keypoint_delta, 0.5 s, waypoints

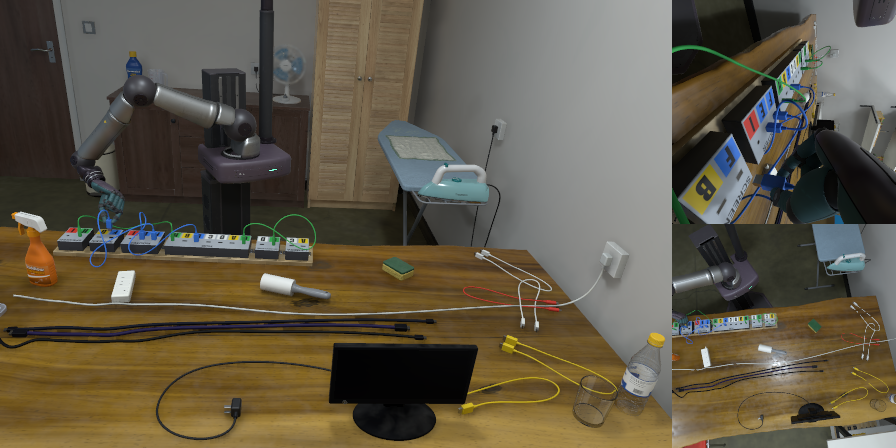R -702 780 1535, 4 70 -72, 100 -1 5, 1, tips 15 36 124, 16 60 125, 7 45 62, -10 43 56, -22 42 51. Base. Camera 1647, 3 43 90, 100 -7 0

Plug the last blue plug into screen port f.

R501507501503501499494501499t506534483i506466482m500500501r500500500l500500500
